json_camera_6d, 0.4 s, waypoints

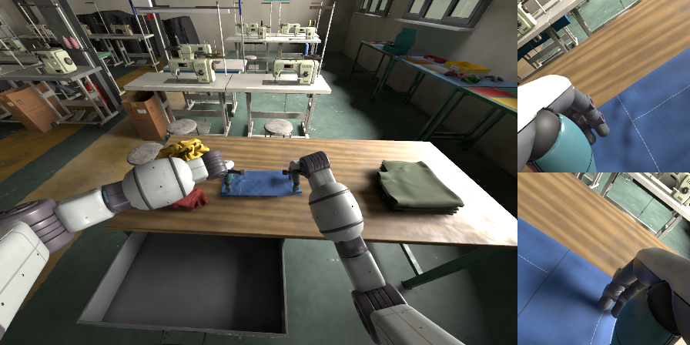R 171 50 845, 0 71 70, -2 -70 71, 55, tips 21 20 153, 30 96 155, 6 95 155. L -141 50 840, -1 71 71, 3 71 -71, 56, tips 21 -20 153, 30 -96 154, 6 -96 154. Base. Head 0 45. Camera 1471, 0 -71 -71
{"right": {"position": [0.171, 0.050, 0.845], "rotation": [-1.000, 0.012, -0.012, -0.017, -0.702, 0.712], "gripper": 0.055, "thumb": [0.021, 0.020, 0.153], "index": [0.030, 0.096, 0.155], "middle": [0.006, 0.095, 0.155]}, "left": {"position": [-0.141, 0.050, 0.840], "rotation": [1.000, -0.015, 0.022, 0.026, 0.709, -0.705], "gripper": 0.056, "thumb": [0.021, -0.020, 0.153], "index": [0.030, -0.096, 0.154], "middle": [0.006, -0.096, 0.154]}, "base": [0.000, 0.000, 0.000], "head": [0.000, 0.786]}

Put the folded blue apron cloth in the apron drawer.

{"right": {"position": [0.171, 0.064, 0.860], "rotation": [-1.000, 0.009, -0.006, -0.011, -0.709, 0.705], "gripper": 0.056, "thumb": [0.021, 0.020, 0.153], "index": [0.030, 0.096, 0.155], "middle": [0.006, 0.096, 0.155]}, "left": {"position": [-0.141, 0.063, 0.854], "rotation": [0.999, -0.022, 0.028, 0.036, 0.709, -0.704], "gripper": 0.056, "thumb": [0.021, -0.020, 0.153], "index": [0.030, -0.096, 0.154], "middle": [0.006, -0.096, 0.154]}, "base": [0.000, 0.000, 0.000], "head": [0.000, 0.786]}
